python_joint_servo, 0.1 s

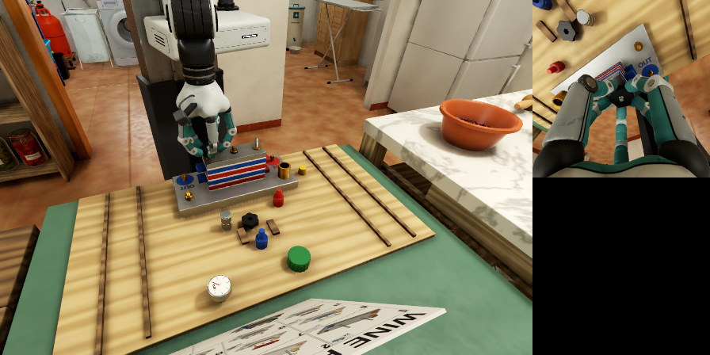R joints 23 25 129 0 26 168, 428 -158 147, 0 -1 -100, -98 19 0, 32, tips 0 -23 147, 22 -7 146, 15 20 146, -14 19 146, -23 -8 145. Torso joints 754. Base. Camera 914 -370 481, -61 48 -63, 60 80 3
arm.servo_j([0.405, 0.437, 2.248, -0.007, 0.451, 2.938])
arm.gripper.move(0.032)
arm.move_thumb(0.000, -0.023, 0.147)
arm.move_index(0.022, -0.007, 0.146)
arm.move_middle(0.015, 0.020, 0.146)
arm.move_ring(-0.014, 0.019, 0.146)
arm.move_little(-0.023, -0.008, 0.145)
torso.move(0.754)
base.move(0.000, 0.000, 0.000)

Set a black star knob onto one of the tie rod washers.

arm.servo_j([0.404, 0.446, 2.240, -0.003, 0.457, 2.935])
arm.gripper.move(0.017)
arm.move_thumb(0.000, -0.019, 0.145)
arm.move_index(0.018, -0.005, 0.144)
arm.move_middle(0.012, 0.016, 0.144)
arm.move_ring(-0.011, 0.015, 0.144)
arm.move_little(-0.019, -0.007, 0.143)
